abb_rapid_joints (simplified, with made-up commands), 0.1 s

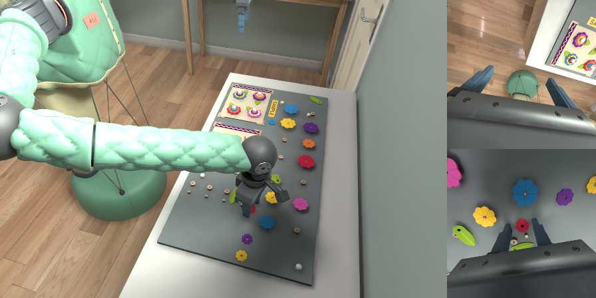R joints 104 61 -120 89 -83 73 45, 817 -532 25, 0 0 -100, -35 -94 0, 42. L joints 94 49 -84 118 -84 97 -110, 668 176 208, 0 0 -100, 0 -100 0, 110. Torso joints 580. Camera 839 -1006 739, -14 68 -72, 98 21 0
T_ROB_R: MoveAbsJ [104.0,60.8,-119.5,88.6,-82.7,72.6,45.3], v10, fine, tool0;
T_ROB_R: g_MoveTo 42.4;
T_ROB_L: MoveAbsJ [94.0,49.4,-84.0,118.4,-83.8,96.5,-110.5], v10, fine, tool0;
T_ROB_L: g_MoveTo 110.0;
Set_torso [579.7];

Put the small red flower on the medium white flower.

T_ROB_R: MoveAbsJ [104.2,60.9,-119.4,88.7,-82.6,72.9,45.3], v10, fine, tool0;
